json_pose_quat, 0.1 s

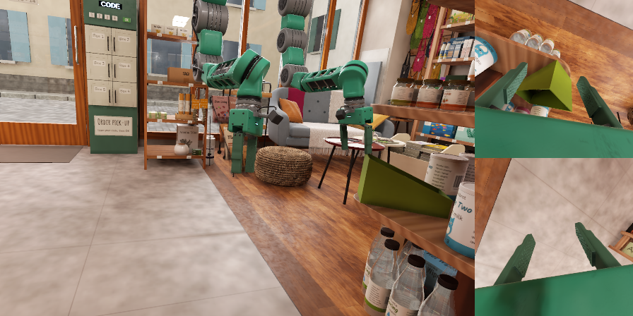R 357 -423 185, 16 -17 -97, 30 -93 21, 75. L 445 54 208, 17 12 -98, -90 42 -10, 95. Base. Camera 788 -924 380, -65 72 -24, 72 68 8
{"right": {"position": [0.357, -0.423, 0.185], "rotation": [0.098, 0.980, 0.162, 0.067], "gripper": 0.075}, "left": {"position": [0.445, 0.054, 0.208], "rotation": [0.106, -0.538, 0.836, 0.006], "gripper": 0.095}, "base": [0.000, 0.000, 0.000]}

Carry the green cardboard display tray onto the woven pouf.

{"right": {"position": [0.369, -0.375, 0.185], "rotation": [0.126, 0.975, 0.147, 0.112], "gripper": 0.044}, "left": {"position": [0.432, 0.080, 0.219], "rotation": [0.154, -0.485, 0.861, 0.022], "gripper": 0.059}}
